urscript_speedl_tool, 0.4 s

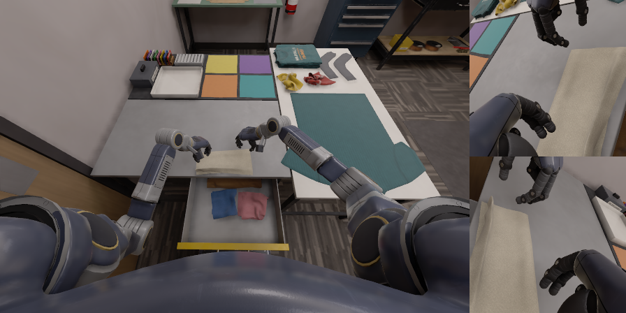R 54 662 432, 1 100 0, -89 0 46, 39, tips 15 20 124, 24 74 126, 6 74 125, -10 40 66, -22 39 60. L -151 654 374, -7 99 -12, -59 -14 -80, 39, tips 15 -20 125, 23 -74 126, 7 -74 126, -10 -40 66, -21 -39 60. Base. Head 0 60. Camera 1531, 0 87 50, 100 0 0

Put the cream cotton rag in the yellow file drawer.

speedl(in_tool([-0.019, 0.064, -0.052, -0.01, 0.01, -0.39]), a=5) # right
rq_move(152) # right
set_thumb([0.000, 0.000, 0.000]) # right
set_index([0.000, 0.000, 0.000]) # right
set_middle([0.000, 0.000, 0.000]) # right
set_ring([0.000, 0.000, 0.000]) # right
set_little([0.000, 0.000, 0.000]) # right
speedl(in_tool([0.047, -0.015, -0.049, 0.14, -0.08, 0.58]), a=5) # left
rq_move(151) # left
set_thumb([0.000, 0.000, 0.000]) # left
set_index([0.000, 0.000, 0.000]) # left
set_middle([0.000, 0.000, 0.000]) # left
set_ring([0.000, 0.000, 0.000]) # left
set_little([0.000, 0.000, 0.000]) # left
set_base([0.000, 0.000, 0.000])
set_head([0.00, 0.00])
